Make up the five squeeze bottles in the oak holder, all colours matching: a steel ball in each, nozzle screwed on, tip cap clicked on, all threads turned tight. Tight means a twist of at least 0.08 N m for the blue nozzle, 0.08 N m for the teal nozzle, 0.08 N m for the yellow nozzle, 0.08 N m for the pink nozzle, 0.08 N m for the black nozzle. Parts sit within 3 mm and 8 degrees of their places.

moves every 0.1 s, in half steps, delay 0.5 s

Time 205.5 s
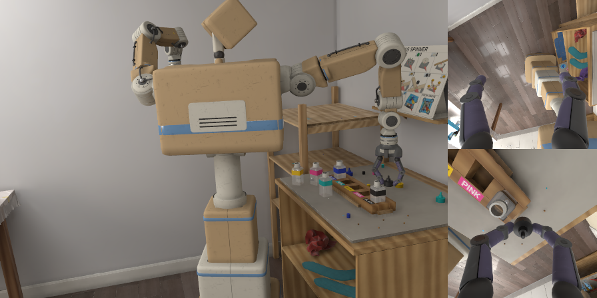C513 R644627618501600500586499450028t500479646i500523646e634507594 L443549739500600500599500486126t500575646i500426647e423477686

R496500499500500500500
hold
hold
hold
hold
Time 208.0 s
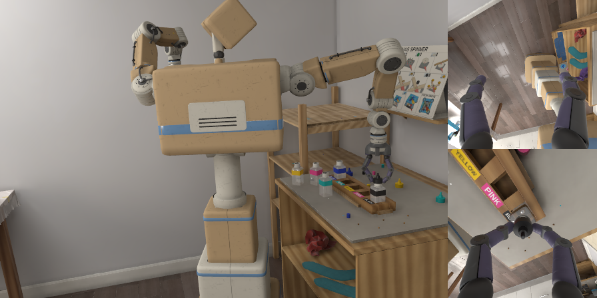C513 R640629628500600500587500451028t500479646i500523646e637511598 L443549739500600500599500486126t500575646i500426647e423477686

R496500497500612500500
R496500497500614500500
R496500497500612500500
R496500497500614500500e501512496
R496500497500612500500
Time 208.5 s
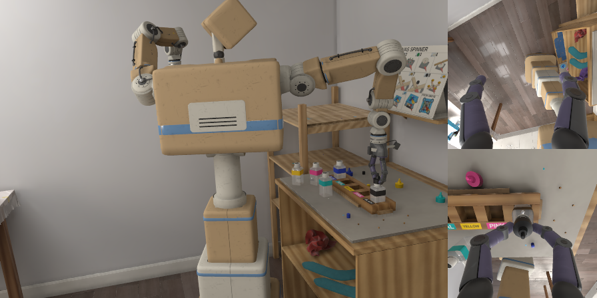C513 R640629628500600500504500400028t500479646i500523646e636513597 L443549739500600500599500486126t500575646i500426647e423477686

R498500500500614500500
R498500500500612500500
R496500499500612500500
R496500499500612500500
R496500499500614500500
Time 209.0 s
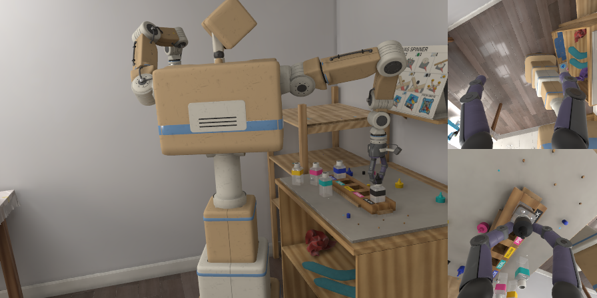C513 R640629628500600500418500443028t500479646i500523646e636513596 L443549739500600500599500486126t500575646i500426647e423477686

R498500500500614500500e501512494
R498500500502610500500
R498500500502612500500
R496500499500612500500
R498500500500614500500
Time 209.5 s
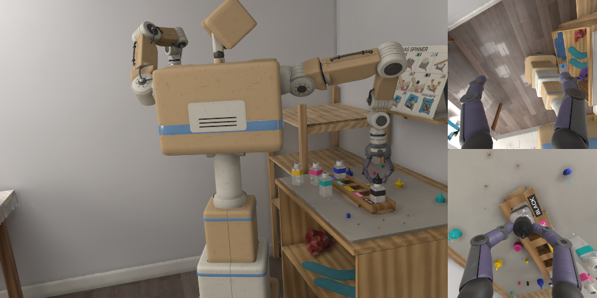C513 R640629628501600500408501540028t500479646i500523646e636514595 L443549739500600500599500486126t500575646i500426647e423477686

R498500500502612500500
R498500500502612500500
R498500500500612500500
R498500500500612500500
R498500500500612500500
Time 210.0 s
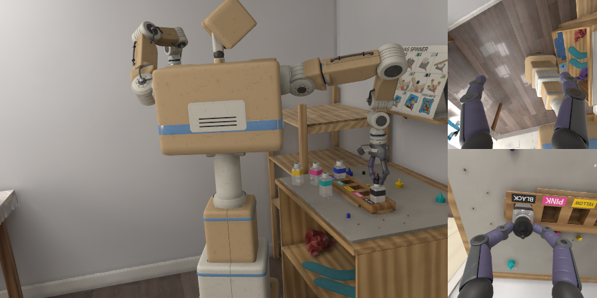C513 R640629628500600500485501599028t500479646i500523646e636516594 L443549739500600500599500486126t500575646i500426647e423477686

R498500500502606500500t500512496i500484495e499510494
R498498500502566500500t500504499i500494499
R498496500500528500500t500499500i500501500
Rt500497500i500503500
Rt500495500i500505500
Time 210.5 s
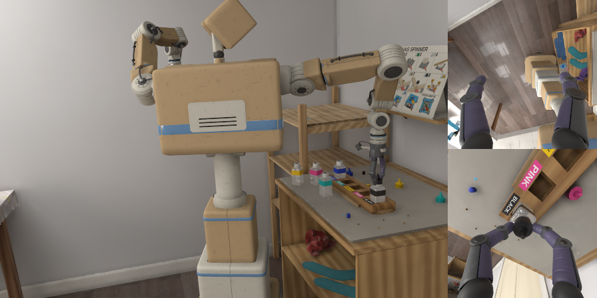C513 R640629628500600500576500565028t500479646i500523646e636516593 L443549739500600500599500486126t500575646i500426647e423477686

Rt500494500i500506500
Ri500503500
R498496498500492498500
R498496498500456498500
R498496498500414500500
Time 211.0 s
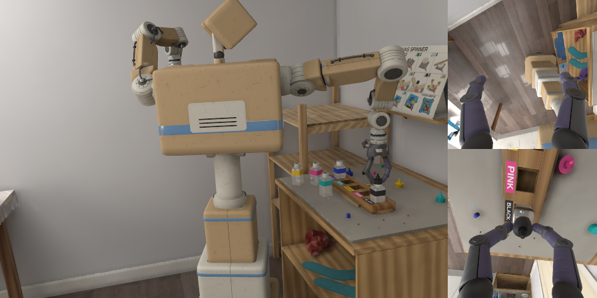C513 R640629628500600500595500530033t500476646i500525646e636517592 L443549739500600500599500486126t500575646i500426647e423477686

R498496498500394500500
R498496498500390500500
R496498497500390500500
R496498497500388500500
R498496498500388500500
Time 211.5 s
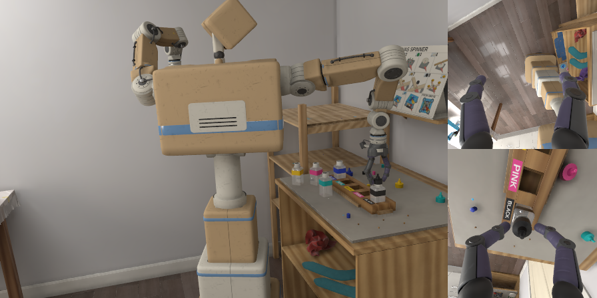C513 R640629628500600500587500550042t500470646i500529647e636517592 L443549739500600500599500486126t500575646i500426647e423477686

R498496498500390500500e500502498
R498496500500388500500
R498496500500388500500
R496496497500386500500
R496496497500388500500
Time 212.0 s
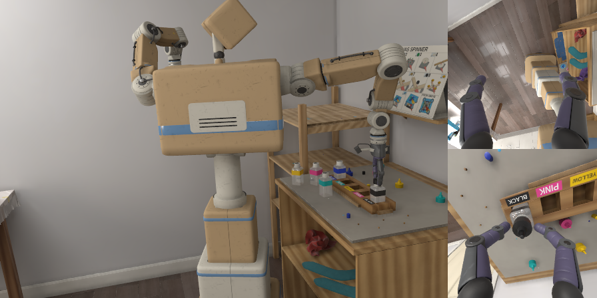C513 R640629628500600500504500600042t500470646i500529647e636516594 L443549739500600500599500486126t500575646i500426647e423477686

R498498498500390500500
R498498498500388500500
R498496498500388500500
R498496498500388498500
R498496500502388498500
